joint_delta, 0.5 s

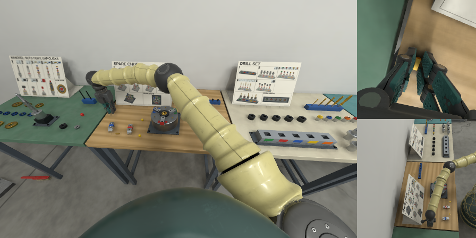R joints 101 -10 65 51 -64 -77 72, 865 269 880, 0 0 -100, -28 -96 0, 14. Torso joints 574. Base. Head -15 45. Camera 129 -21 1425, 68 -18 -71, -26 -97 0

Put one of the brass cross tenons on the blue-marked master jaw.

R508503501507505497507486 B500500500 E501500
